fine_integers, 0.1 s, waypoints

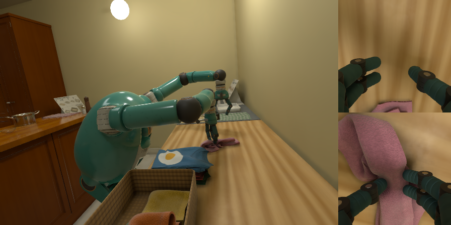R 494 35 815, 5 1 -100, -36 93 -1, 20, tips 0 -19 145, 12 19 146, -12 18 147. L 557 278 900, -1 0 -100, 100 -1 -1, 36, tips 0 27 145, 12 -26 147, -12 -26 147. Base. Camera 512 -887 1156, -24 95 -18, 97 22 -12
49398,3483,81478,-5664,30405,-27,1992,0,-1860,14546,1151,1854,14642,-1152,1830,14716,55668,27816,89975,-22305,-22092,145,3584,0,2704,14540,1152,-2592,14651,-1152,-2588,14665,0,0,0

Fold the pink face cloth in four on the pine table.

49241,2859,81278,-4733,30565,-50,1886,0,-1793,14547,1151,1783,14676,-1152,1819,14658,55727,27707,89958,-22306,-22092,145,3557,0,2681,14536,1152,-2580,14657,-1152,-2753,14651,12,-4,7
